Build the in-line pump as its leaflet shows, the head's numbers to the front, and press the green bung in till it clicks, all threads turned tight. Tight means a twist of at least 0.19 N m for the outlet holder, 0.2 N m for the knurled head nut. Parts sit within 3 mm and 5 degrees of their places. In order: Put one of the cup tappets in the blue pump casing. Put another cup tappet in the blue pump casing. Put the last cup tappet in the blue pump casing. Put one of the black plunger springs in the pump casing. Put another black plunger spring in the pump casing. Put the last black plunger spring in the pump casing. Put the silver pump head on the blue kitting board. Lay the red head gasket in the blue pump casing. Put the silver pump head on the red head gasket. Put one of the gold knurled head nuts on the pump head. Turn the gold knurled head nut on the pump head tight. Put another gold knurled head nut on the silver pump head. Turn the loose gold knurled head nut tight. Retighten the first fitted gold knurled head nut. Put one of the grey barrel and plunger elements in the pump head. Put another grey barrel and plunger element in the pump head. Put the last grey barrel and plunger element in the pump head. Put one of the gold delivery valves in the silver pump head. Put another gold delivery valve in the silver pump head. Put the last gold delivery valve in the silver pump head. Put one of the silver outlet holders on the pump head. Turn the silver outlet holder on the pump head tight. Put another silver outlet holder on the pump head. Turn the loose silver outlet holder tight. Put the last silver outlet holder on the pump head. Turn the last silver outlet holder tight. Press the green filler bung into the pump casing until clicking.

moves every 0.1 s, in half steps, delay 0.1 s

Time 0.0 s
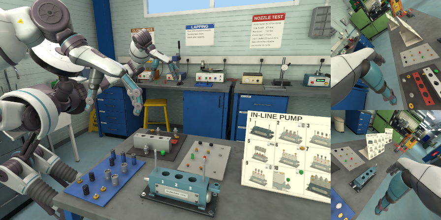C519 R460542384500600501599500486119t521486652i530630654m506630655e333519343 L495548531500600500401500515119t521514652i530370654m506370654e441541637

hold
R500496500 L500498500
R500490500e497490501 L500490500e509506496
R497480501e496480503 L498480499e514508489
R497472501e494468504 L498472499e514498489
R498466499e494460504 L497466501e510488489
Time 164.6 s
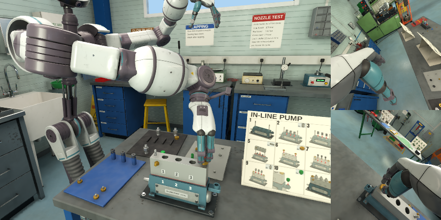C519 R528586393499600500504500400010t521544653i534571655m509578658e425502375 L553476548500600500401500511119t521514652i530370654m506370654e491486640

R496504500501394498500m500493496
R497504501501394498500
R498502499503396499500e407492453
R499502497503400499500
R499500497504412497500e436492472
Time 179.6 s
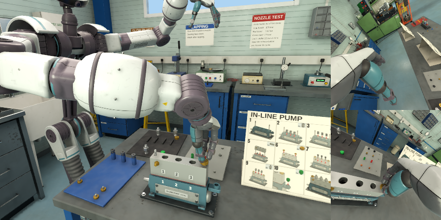C519 R527586393501600499558500582006t521545653i534571655m509571654e404509363 L553477548500600501401499511119t521514652i530370654m506370654e491486640

R504500502501400503500e605516562
R503504504501398503500
R504500502498396504500e619500584
R501500503498396504500
R501498503498412504500
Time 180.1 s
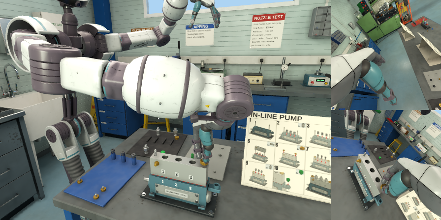C519 R528587393502600501469500595006t521545653i534571655m509571654e429513379 L553477548499600501401499511119t521514652i530370654m506370654e491486640

R499500502496452504500
hold
R499500497496498503500
hold
hold
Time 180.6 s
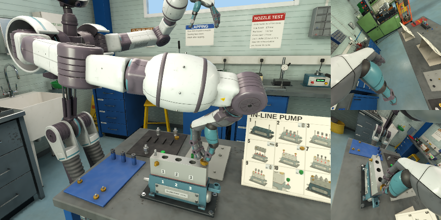C519 R528586393501600500441500581006t521545653i534571655m509571654e440513389 L553476548499600501401499511119t521514652i530370654m506370654e491486640

R500510500e503498504
R500518500500508500500e498502499
R500516500500544500500e466508469
R499514497500582500500e428510435
R498512495500600500500e399508416
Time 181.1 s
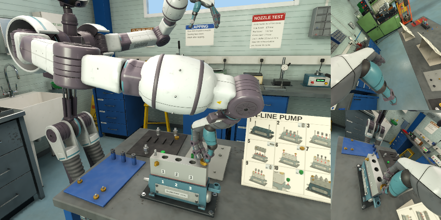C519 R528588394500600499460501592006t521545653i534571655m509570653e438513387 L553477549499600500401499511119t521514652i530370654m506370654e491486640

R497512492501604498500m500501502e387504414
R496512494501606498500e381498420
R496512494501604498500e387490432
R496512494504594497500m500500502e403484449
R496512494502582496500e423476461
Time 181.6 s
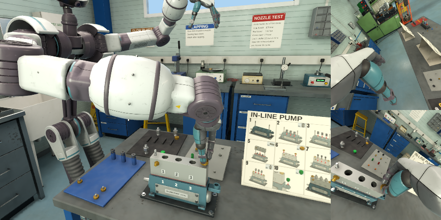C519 R528588394499600499558501582007t521545653i534571655m509573655e407510365 L553477549499600500401499511119t521514652i530370654m506370654e491486640

R496510494501572498500t501500500e442468473
R496510498501562498500e461466480
R498508499501554498500m500496499e477452488
R496510498501552498500m500496498e487448494
R498508499501550498500t502499501m500495498e494450499
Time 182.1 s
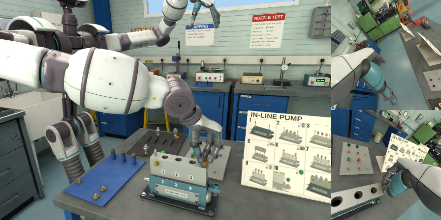C519 R528588393500600500591500542007t520545653i534571655m509574656e399501360 L553477548499600501401499511119t521514652i530370654m506370654e491486640

R496508500500548500500m499495497e496466500
R495508502500548500500e495494497
R496510500500550500500m500495497e495510497
R497508501500550500500
R497506501497556501500t500501500
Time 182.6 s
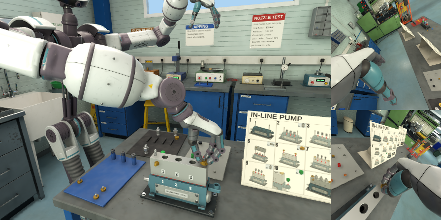C519 R528589393500600501600500498009t522544654i534571655m509574655e398495360 L553477548499600501401499511119t521514652i530370654m506370654e491486640

R497506501497566501500m499493497
R499508502498572499500t500501499m499493497e532514512
R498510504500582500500m499494498e550510521
R500510504499596502500m500495498e570512531
R503510504499602502500m500497499e587516541
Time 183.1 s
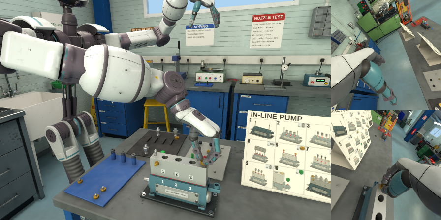C519 R527588393501600501577500436006t522545653i534571655m509571654e403497362 L553477548499600501401499511119t521514652i530370654m506370654e491486640

R502508505498604504500e594518549
R502506505498604504500m500498500e595520557
R502508505498604504500t502500501m500499500
R503508504498606504500e587532564
R503510504498602504500t503499501e580534563
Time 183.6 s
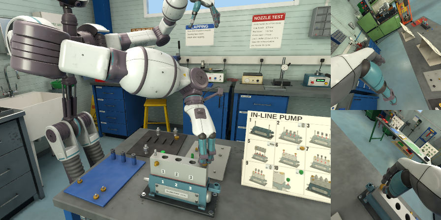C519 R527588393501600501492501400004t519547652i534571655m509571655e425502374 L553476548500600501401499511119t521514652i530370654m506370654e491486640

R503502504498570504500t504497501e554522545
R502494501498526504500
R503490499499472502500t504497501m500499499
R501492498500426500500e456470462
R501494498498402499500t499500500
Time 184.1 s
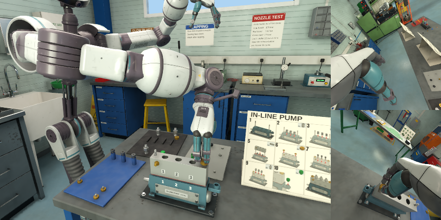C519 R528587393500600501477500403007t524544654i534571655m509571654e431503379 L553477548499600501401499511119t521514652i530370654m506370654e491486640

R497500501498396499500m500500499
R497504501501394498500m500501501
R500502500503394499500m500501501
R498500499501396498500e406492451
R496500498502396496500
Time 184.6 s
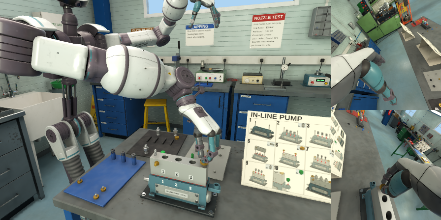C519 R528587394498600499568500426007t522544654i534571655m509571655e409499365 L553477548499600500401499511119t521514652i530370654m506370654e491486640

R498498499504406497500e427492468
R499500497504420497500
R501500498504428497500
R501500498503436499500e477490493
R501500498503442499500
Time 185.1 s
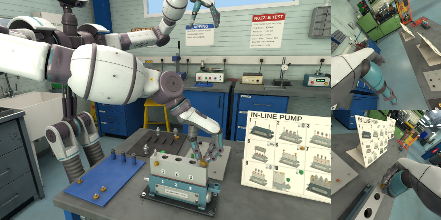C519 R527587394499600499599500486007t522544654i534571655m509571655e398498360 L553477548499600501401499511119t521514652i530370654m506370654e491486640

R501498498503446499500
R499502497504448500500
R501500498503450499500
R501500498503450499500e502548501
R500500500502448501500e504570504
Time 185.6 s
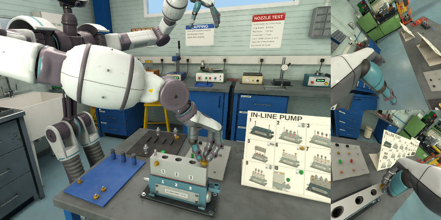C519 R528586393500600499592500539007t522544654i534571655m509571655e397502360 L553477548499600501401499511119t521514652i530370654m506370654e491486640

R500502500502446501500e513578509
R503500499502438501500e529582519
R501502498501428503500e547580531
R501504498501418503500
R502504501501408503500
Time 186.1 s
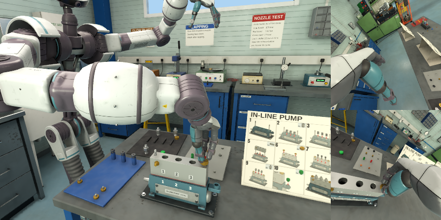C519 R528587393501600500552500586007t522544654i534571655m509571655e406521365 L553476548500600501401499511119t521514652i530370654m506370654e491486640

R501502503501400503500
R503500504498396504500e620490574
R504500502498412504500
R504502502498452504500
R497508501
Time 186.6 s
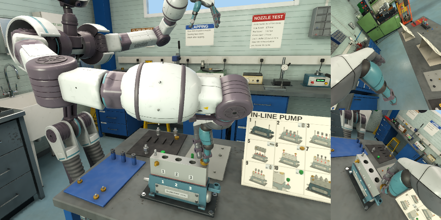C519 R528587393502600501477499597007t522544654i534571655m509571654e429521381 L553477548499600501401499511119t521514652i530370654m506370654e491486640

R496504498498498504500
hold
hold
Rm500501501
R500506500t499504500i500497500
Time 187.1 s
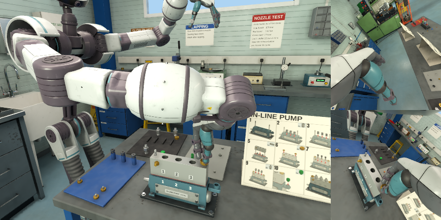C519 R528587393501600501476499597006t522544654i534571655m509570654e430521381 L553477548499600501401499511119t521514652i530370654m506370654e491486640

R501514498t499506500i500495500
R503520499t500506500i500494500
R503526499t500505498i499498499m500499500
R503530499499506502500t502520492i498493496m499492497
R504530497499520502500t504533484i497487493m499486493
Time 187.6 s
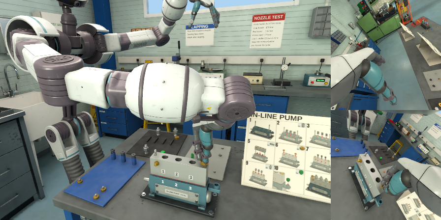C519 R528588393501600501476499597000t521547654i533565654m509570653e431521382 L552477548500600501401499511119t521514652i530370654m506370654e491486640

R502528496499534502500t505540480i497484492m498483492
R503526499499538502500t506537482i496484493m499489495e459510470
R501522503499538502500t506534483e459506470
R502520505500538500500e457508474
R504520509500538500500t506530484i496483492m500496498
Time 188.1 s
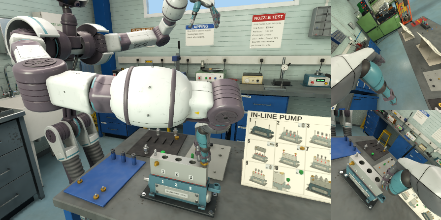C519 R527589391500600500507500600000t521559650i532563653m508556647e421522375 L552477547499600501401499511119t521514652i530370654m506370654e491486639

R507500504500500500500m500497499 L507504504
Rt505529485
Ri495487494
hold
hold
